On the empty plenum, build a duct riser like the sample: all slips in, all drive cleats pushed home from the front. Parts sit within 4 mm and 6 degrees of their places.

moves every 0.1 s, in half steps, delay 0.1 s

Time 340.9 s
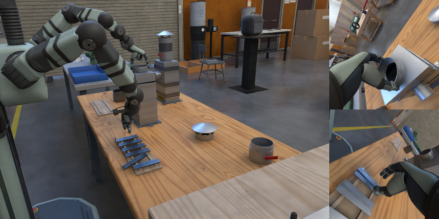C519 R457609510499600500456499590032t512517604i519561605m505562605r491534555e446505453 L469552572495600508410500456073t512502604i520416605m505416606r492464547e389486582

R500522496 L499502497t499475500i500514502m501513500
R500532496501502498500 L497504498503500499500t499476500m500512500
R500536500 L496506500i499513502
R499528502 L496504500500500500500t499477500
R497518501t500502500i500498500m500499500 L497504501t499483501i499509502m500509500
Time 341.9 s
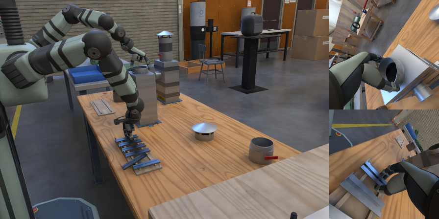C519 R458619509501600501457500590024t512521605i520558606m505559605r491534555e449512455 L469554572495599510410500455077t512504604i520415605m506415606r492464547e390486581

Rm500498500 Li499498500m500497501
Rt501509498i500496499m500498499r500500499 Lt500502500i499497499m500498500
Rt502518496i499491498m500496498r500500497 L497496501t500503500
Rt502523493i499489497m500493497 L497480501
Rm500492497 L496460500
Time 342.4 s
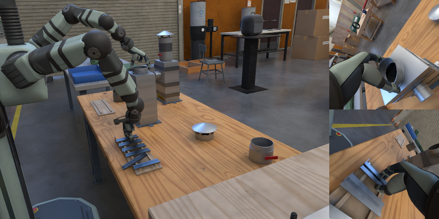C519 R458619509501600501457500590022t512522604i520556606m505556605r491534554e449512455 L469554571495599510410500456081t512507604i520412605m506412606r492464547e390486581

Ri498488496m500491496r500500498 L497450498t500501500r500500501
Rr500500498 L497452498t500501500m500499500r500501504
Rr500500498 L497470501t500502500i500497499r500502505
Lr500502506e504506500
Rt503520493m499491497r500500498
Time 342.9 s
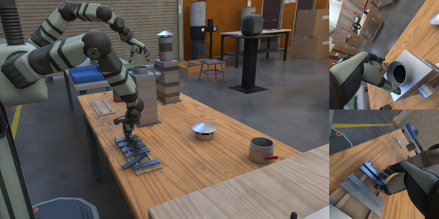C519 R458619509501600501457500590020t512523604i519555606m506556605r491534551e449512455 L469544571495599510410500456081t512509604i520413605m506411606r492466551e387483578

Lr500500504
hold
R496498500r500501498
hold
L498498499
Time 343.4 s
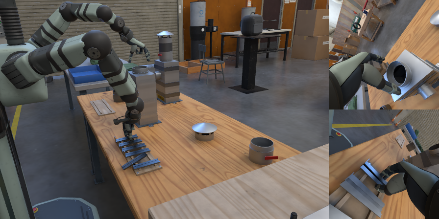C519 R458619509501600501457500590020t512523604i519555606m505556605r491535548e449512455 L469544571495599510410500456081t512510603i520412605m506411606r492466555e387483578

hold
Rr500501499 L497500501
hold
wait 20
Rt501520493i499488496m500492497
hold
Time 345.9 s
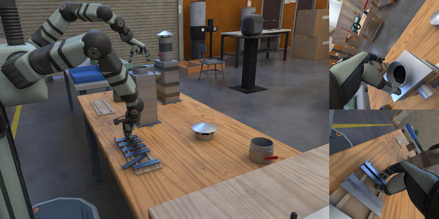C519 R458619509501600501457500590020t512523604i519555606m505556605r491536547e449512455 L469544571495599510410500456081t512510603i520412605m506411606r492466555e388483578

hold
hold
hold
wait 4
Rt504520494
hold
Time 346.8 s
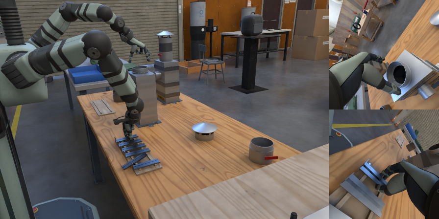C519 R458619509501600501457500590020t511523604i520555605m505556605r491536547e449512455 L469544571495599510410500456081t512510603i520412605m506411606r492466555e388483578

hold
hold
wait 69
Rt504521493
hold
hold
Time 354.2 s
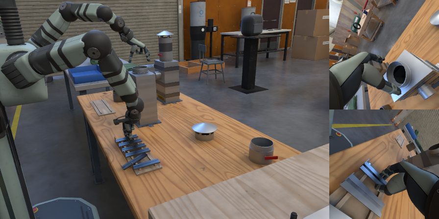C519 R458619509501600501457500590020t512522604i520555605m505556605r491536547e449512455 L469544571495599510410500456081t512510603i520412605m506411606r492466555e388483578

hold
hold
hold
hold
hold
hold
hold
hold
Rt502521493
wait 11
Rt501521494
hold
hold
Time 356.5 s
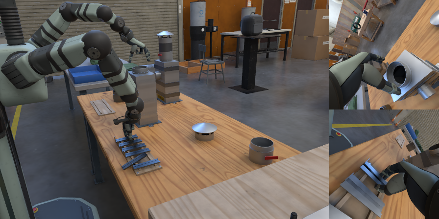C519 R458619509501600501457500590020t513522604i520555605m505556605r491536547e449512455 L469544571495599510410500456081t512510603i520412605m506411606r492466555e388483578

hold
hold
hold
hold
hold
hold
hold
hold
hold
hold
hold
hold
hold
hold
hold
hold
hold
hold
hold
hold
hold
Rt503521493m499493498
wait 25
R497478501 L484496492503508502500t500491502i500504501m500502500
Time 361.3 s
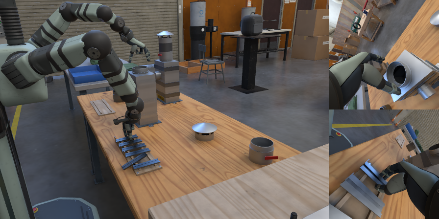C519 R458619509501600501457500590020t512523605i520555605m504556605r491536547e449512455 L469544571495599510410500456081t512510603i520412605m506411606r492466555e388483578

R499456502 L469494482508516505500t500488502i500507501m500506500
R501436510507502500500 L455492474512524508500t500486501i500510500m500509499
R504424519515506498500e480472461 L447490468513528509500t500488500i500507499m500511499
R508420531525508497500 L444490464515532510500t500490499m500511499
R513424539533510497500 L445490463515532510500t500490500i500504499m500511500
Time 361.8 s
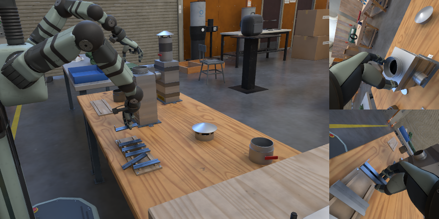C519 R459604513502600509459492591020t512523605i520555605m504556605r491536547e445505449 L460542564492597521403498474059t512495605i519424606m506422605r492466555e383479579

R514426545534512498500 L444492464515532510500t500490500i500507500m500511501
R514426545533512497500 L446492466515532510500t500489500i500510500m500511500
R511420543528514497500 L449494468515534510500t500489500i500511500m500512500
R508418536520518499500 L453500470517534511500t500491500i500511500m500512500e486490496
R501442513497516501500 L457504470517532511500t500498500i500511500m500505500
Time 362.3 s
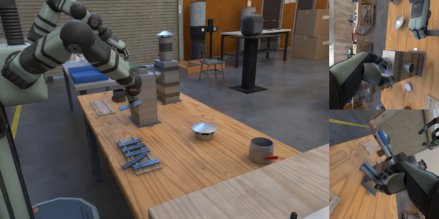C519 R463582525507593537470467589020t512523605i520555605m504556605r491536547e440504438 L446540555494592538401491506030t512480604i519436606m506439605r492466555e375472577

R492474490475512505500 L463508472515532510500t500497500i500505500m500505500
R487492480465510506500 L470514476515532510500t500501500i500501500m500501500
R487498475463508505500 L472518480515532510500t501494499i500502499m500504499r500500499
R487500475463506505500 L475518479515532510500t501500500i500502500m500501500r500501500
R487500475462506507500 L476518478515532510500t501497499i500503499m500502499
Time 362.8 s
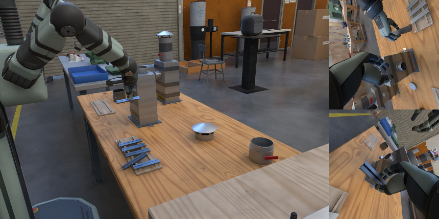C519 R461577521506599513481489597020t512523605i520555605m504556605r491536547e435493441 L438543548500585553408479533019t513476604i519443605m506445605r492466555e373470575

R487500475462508507500e491468540 L475520479517532511500t501491498i500505499m499505499r500500498
R486500477463508505500e492472542 L474520481517532511500t500501500i501500500m499500500r500499500
R486500477465506506500 L475518479515532510500t500496499i500502500m500502500r500499499
R488502478465506506500 L475518479515534510500t499505501i500498501m500497501r500500501
R488502478463508505500 L474518481515532510500
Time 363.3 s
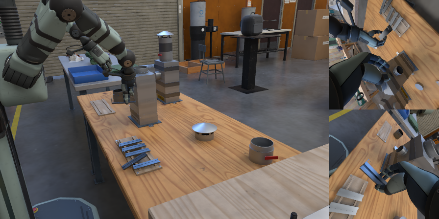C519 R458578512499597478487522597020t512523605i520555605m504556605r491536547e432483452 L432549542511576565425463555013t513472603i520446605m505447605r492466555e373470571

R487502475463508505500m500492497 L474520481515532510500
R487502475462506507500 L474520478515534510500
R486504477464506508500 L475518479515532510500e509504487
R486504477465508506500 L474520481515532510500e509506487
R487502480463506505500 L474520481517532511500e505504484
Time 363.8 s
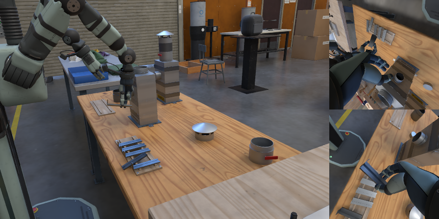C519 R455579505491584446490553584020t512523605i520555605m504556605r491536547e429479467 L426554536526567570449448569017t513475604i520445605m505446605r492466555e373470567

R477496499465502503500 L474518481515532510500
R465490525468498501500 L474518481515532510500
R455482559479490496500 L473518483516532508500
R452474586493484493500 L475516484513530509500
R451470595503482492500 L481514485512524508500
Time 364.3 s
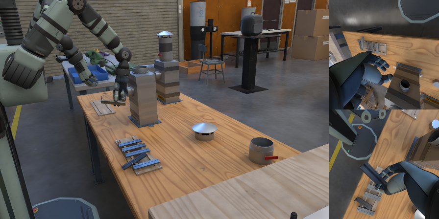C519 R447576511493567426488573567020t512523605i520555605m504556605r491536547e425477486 L420559531542559569477434571017t513475604i520445605m505446605r492466555e374470562

R454472594507482493500 L487510491508516505500
R456474591507484493500 L492504495505510503500
R458474587506484494500 L495502497
R466480571503486495500
R475486550503490495500
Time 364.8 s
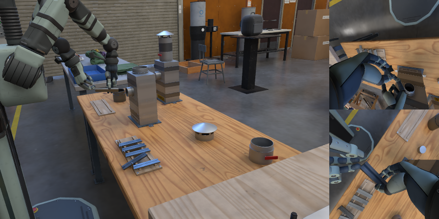C519 R435569536509570429482571568020t512523605i520555605m504556605r491536547e414475499 L418561529548557567487429569017t513475604i520445605m505446605r492466555e374470559

R484490528
R494494510503498499500
R499498502
hold
hold
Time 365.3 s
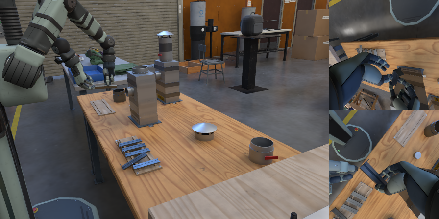C519 R433568541513571431481570569020t512523605i520555605m504556605r491536547e411476503 L418561529548557567487429569017t513475604i520445605m505446605r492466555e374471559

L497498501
hold
hold
R499500497
L501500498
hold
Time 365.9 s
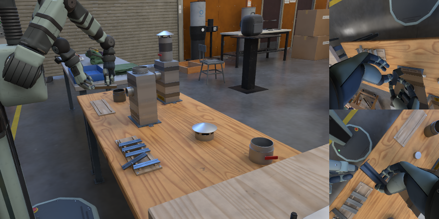C519 R433568541513571431481570569020t512523605i520555605m504556605r491536547e411476503 L418561529548557567487429569017t513475604i520445605m505446605r492466555e374470559

hold
hold
L506506506497500501500
L515516514496498500500
L520522525
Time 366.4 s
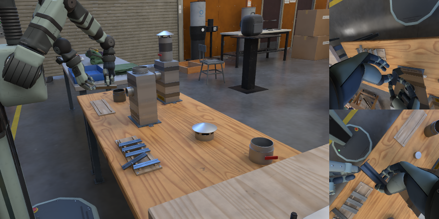C519 R433568541513571431481570569020t512523605i520555605m504556605r491536547e411476503 L419562530548558566487430570017t513475604i520445605m505446605r492466555e375471559

L520522527
L513518520
L506512513t500499500i500502500m500501500
L503506507t500496500i500505500m500505500
Li500506500
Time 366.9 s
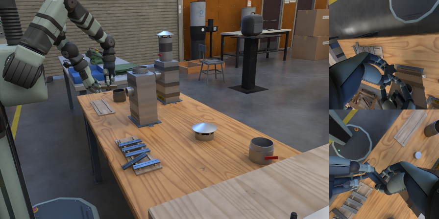C519 R433568541513571431481570569020t512523605i520555605m504556605r491536547e411476503 L424567535547558566486431571017t513475604i520446606m505446605r492466555e378474563

Lt500496500i500506500m500505500
Lt500497500i500506500m500505500
Lt500497500i500506500m500505500
Lt500497501i500506500m500505500
Lt500497500m500505500
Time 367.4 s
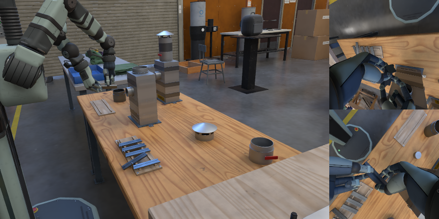C519 R433568541513571431481570569020t512523605i520555605m504556605r491536547e411476503 L424568535547558566486431571004t513470604i520454606m505453605r492466555e379474563

Lt500499499m500501499
Lt501494497i499504498m500502498r500500499
Lt501489496i499505497m500503497r500500497
Rt501516496i499491498m501494498 Lt501488496
Rt500505499i500497499m500498499 Li499505498m500504498
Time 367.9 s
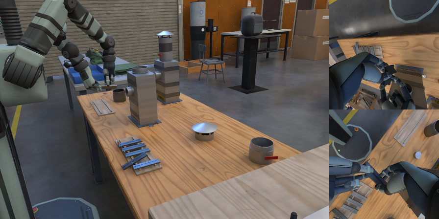C519 R433568541513571431481570569020t512523605i520555605m504556605r491536547e411476503 L424568535547558566486431571000t513469604i520457605m505456604r492466553e379474563

R497498501t500499500i500501500m499500500 Li498506498r500500498
Rm499501500 Lr500500498
Ri500501500 Lr500500498
Rt500500499i500501500m500501500
R499496502t500499500i500501500m500502500 L498500499r500500498
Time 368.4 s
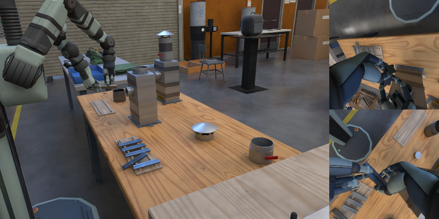C519 R433568541513571431481570569024t512520605i520557606m504558605r491536547e411476503 L424568535547558566486431571000t513469604i520457605m506456604r492466550e379474563

R496484514t500495500i500505500m500505500r500500501 L502502489496500500500
R494468525t501495500m501505500r500499504 L506500483490498496500
R495446523502500501500t501497500m501503500r500498506 L513474491484496492500r500499498
R502428508506498502500i500501500m501500500r500498506 L516450501474494488500e486490567
R518430476515496502500t500501500r500499505 L518466505468494487500
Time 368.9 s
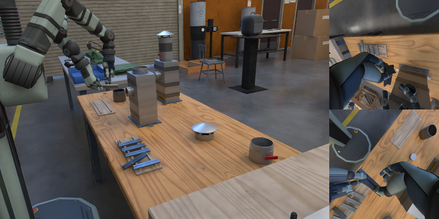C519 R433559546513572432480569570034t513516605i520562606m505563605r491534551e408474503 L427564533548562561482438577000t513469604i520457605m506455605r492466548e378473565

R534444443525494506500 L522504507465492487500
R546466420531492511500r500500502e540480378 L526548505466492486500r499499500
R551488414533490512500 L524580503468492487500
R549508415533490512500 L521596504470494488500
R545520419534492510500 L520602506470494488500
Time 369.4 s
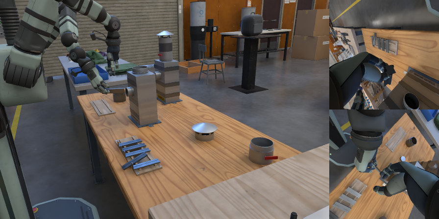C519 R444549529511588454470547583032t513517605i520562606m505562605r491534555e414468477 L433574534553573544470468590000t513469604i520457605m506455605r491464547e384481582

R537544427531492508500 L518606505468494487500
R535566434526494507500 L517606504468494487500
R528582449520494506500 L517602506470494488500e525642576
R523592460516494505500 L521596508473494487500e509640568
R519596467514496504500 L526568514482496491500e498596544
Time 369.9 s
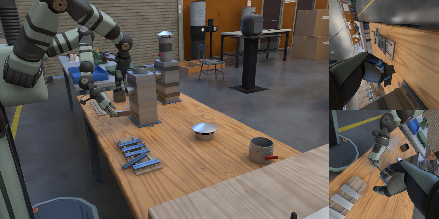C519 R454564513506597478463523590032t513517605i520562606m505562605r491534555e425477452 L439601535558577528462496592000t513469604i520457605m506455605r491464547e397512598

R517598466515496502500 L530538517492500495500
R515594465515496502500 L521514508
R515596465514496504500e545572479 L510504504498500499500
R516594468514496504500 L503500499498500499500
R517588470514498504500 L500498500t502490496
